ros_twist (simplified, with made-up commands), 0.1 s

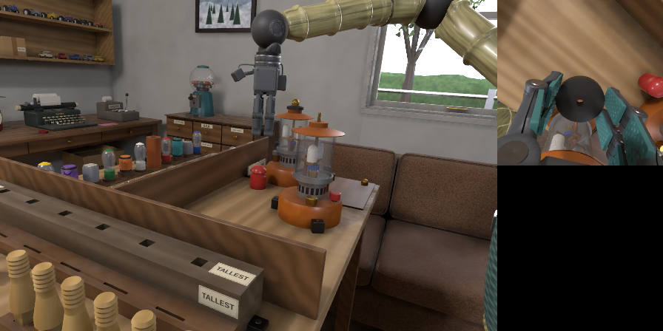R 699 63 232, 0 0 -100, 60 -80 0, 54. Camera 170 702 358, 64 -72 -27, -73 -68 5

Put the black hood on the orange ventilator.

twist: {linear: {x: -0.133, y: -0.132, z: 0.188}, angular: {x: 0.00, y: 0.00, z: 0.00}}
gripper: {position: 0.044}
